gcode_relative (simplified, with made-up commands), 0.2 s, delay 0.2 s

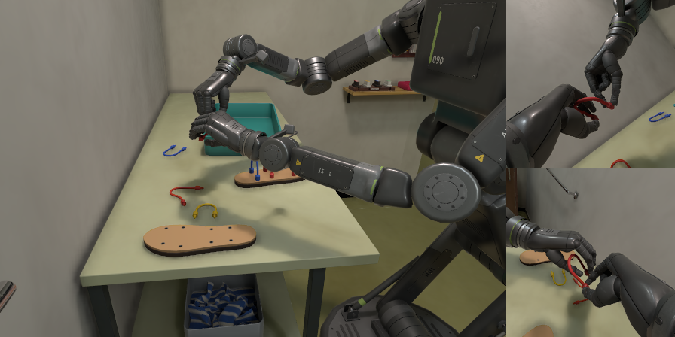R 575 -165 193, 5 21 -98, 80 58 16, 0, tips 16 35 124, 16 55 126, 6 45 62, -10 43 56, -22 42 51. L 598 -125 177, 56 -65 -52, -49 25 -83, 14, tips 15 -32 125, 21 -62 125, 4 -61 125, -12 -62 122, -28 -64 109. Base. Camera 607 661 454, -15 -89 -42, -99 16 1

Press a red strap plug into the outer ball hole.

T2 G91 G1 X0.0 Y0.0 Z0.0 A0.0 B0.0 C0.0 S0.0
T2 M100 (thumb) 0.1 -0.3 -0.4
T2 M100 (index) 0.0 3.1 0.1
T2 M100 (middle) 0.0 1.7 0.0
T2 M100 (ring) 0.0 3.2 0.0
T2 M100 (little) -0.1 3.3 0.0
